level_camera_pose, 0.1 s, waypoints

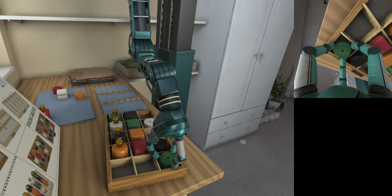R 73 368 389, 0 100 0, -42 0 91, 51, tips 0 -34 152, 29 17 152, -29 17 152. Base. Camera 1179, 1 42 91, 100 -3 0
R518592347500600500458500591051t500500500i500500500m500500500 B500500500

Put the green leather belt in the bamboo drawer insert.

R518592347500600500458500591056t500498500i502501500m498501500 B501500500
